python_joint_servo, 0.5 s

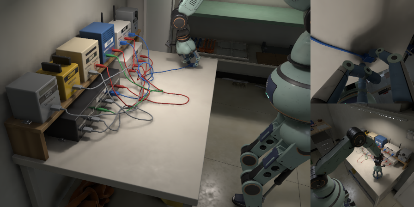R joints 10 48 97 -24 44 142, 445 -155 14, -25 -26 -93, -62 -70 36, 36, tips 0 28 103, 22 13 147, -22 13 147. Torso joints 307. Base. Camera 332 1087 565, 18 -82 -54, -97 -24 4
arm.servo_j([0.167, 0.834, 1.692, -0.420, 0.776, 2.473])
arm.gripper.move(0.036)
arm.move_thumb(0.000, 0.028, 0.103)
arm.move_index(0.022, 0.013, 0.147)
arm.move_middle(-0.022, 0.013, 0.147)
torso.move(0.307)
base.move(0.000, 0.000, 0.000)

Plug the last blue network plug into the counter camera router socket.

arm.servo_j([0.166, 0.846, 1.686, -0.423, 0.768, 2.477])
arm.gripper.move(0.034)
arm.move_middle(-0.021, 0.009, 0.146)
